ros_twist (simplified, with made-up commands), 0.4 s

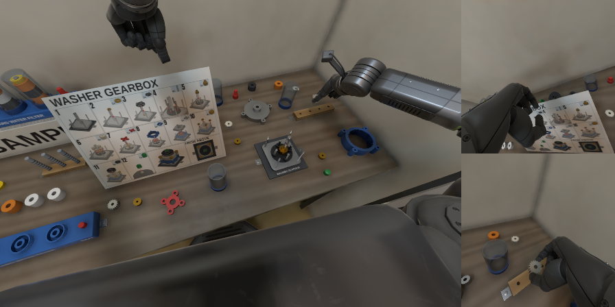R 501 -444 106, 25 23 -94, 66 -75 0, 12, tips 15 28 125, 15 66 126, 7 44 66, -10 41 59, -22 41 53. L 458 57 343, 0 -1 -100, -91 -42 0, 6, tips 17 -32 106, 18 -62 108, 6 -44 75, -10 -40 66, -22 -39 59. Base. Head -12 59. Camera 70 -16 567, 48 -11 -87, -21 -98 0

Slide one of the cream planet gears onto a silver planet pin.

right_twist: {linear: {x: -0.033, y: 0.122, z: 0.043}, angular: {x: 0.01, y: -0.02, z: 1.19}}
right_gripper: {position: 0.000}
right_thumb: {thumb_x: 0.000, thumb_y: 0.000, thumb_z: 0.000}
right_index: {index_x: 0.000, index_y: 0.000, index_z: 0.000}
right_middle: {middle_x: 0.000, middle_y: 0.000, middle_z: 0.000}
right_ring: {ring_x: 0.000, ring_y: 0.000, ring_z: 0.000}
right_little: {little_x: 0.000, little_y: 0.000, little_z: 0.000}
left_twist: {linear: {x: -0.001, y: 0.000, z: 0.000}, angular: {x: 0.00, y: 0.00, z: 0.00}}
left_gripper: {position: 0.006}
left_thumb: {thumb_x: 0.000, thumb_y: 0.000, thumb_z: 0.000}
left_index: {index_x: 0.000, index_y: 0.000, index_z: 0.000}
left_middle: {middle_x: 0.000, middle_y: 0.000, middle_z: 0.000}
left_ring: {ring_x: 0.000, ring_y: 0.000, ring_z: 0.000}
left_little: {little_x: 0.000, little_y: 0.000, little_z: 0.000}
cmd_vel: {linear: {x: 0.000, y: 0.000}, angular: {z: 0.000}}
head: {pan: 0.00, tilt: 0.00}
